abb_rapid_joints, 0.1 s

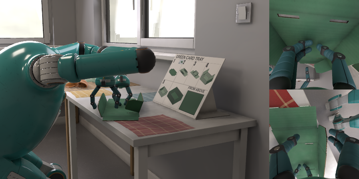R joints 121 54 -70 134 99 -91 -53, 344 -62 55, -1 0 -100, -94 34 1, 80, tips 0 -49 145, 12 48 146, -12 48 147. L joints 120 75 -88 110 -63 59 35, 482 103 23, -12 -45 -88, 95 -30 2, 11, tips 0 15 145, 12 -12 144, -12 -14 147. Torso joints 272. Base. Camera -37 -1405 365, 36 92 -17, 93 -36 -1
T_ROB_R: MoveAbsJ [121.5,54.5,-69.5,133.8,99.3,-90.9,-53.4], vmax, fine, tool0;
T_ROB_R: g_MoveTo 80.1;
T_ROB_R: Set_thumb [0.0,-49.2,145.0];
T_ROB_R: Set_index [11.5,47.9,146.1];
T_ROB_R: Set_middle [-11.5,48.0,146.7];
T_ROB_L: MoveAbsJ [120.2,75.1,-87.7,110.3,-62.6,58.8,35.1], vmax, fine, tool0;
T_ROB_L: g_MoveTo 10.6;
T_ROB_L: Set_thumb [0.0,14.9,145.4];
T_ROB_L: Set_index [11.5,-11.8,144.4];
T_ROB_L: Set_middle [-11.5,-13.7,146.7];
Set_torso [272.4];
Set_base [0.0,0.0,0.0];

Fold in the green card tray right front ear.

T_ROB_R: MoveAbsJ [121.6,54.3,-69.5,133.6,99.4,-91.0,-53.4], vmax, fine, tool0;
T_ROB_R: g_MoveTo 80.5;
T_ROB_R: Set_index [11.5,48.3,146.1];
T_ROB_R: Set_middle [-11.5,48.4,146.1];
T_ROB_L: MoveAbsJ [119.0,75.0,-88.5,110.7,-63.0,58.1,35.0], vmax, fine, tool0;
T_ROB_L: g_MoveTo 29.9;
T_ROB_L: Set_thumb [0.0,14.7,145.4];
T_ROB_L: Set_index [11.5,-49.8,151.4];
T_ROB_L: Set_middle [-11.5,-13.8,146.7];
Set_base [0.1,0.0,0.0];
